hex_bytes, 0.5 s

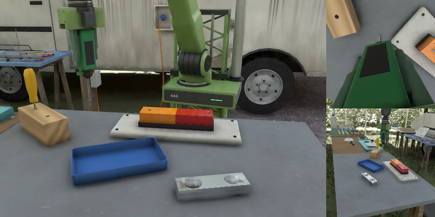R -215 156 794, 0 100 0, 71 0 70, 41. Base. Camera 383, 0 35 94, 100 1 0

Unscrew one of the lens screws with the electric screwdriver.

4C1CCE7F180E7DC7FFB21800800800
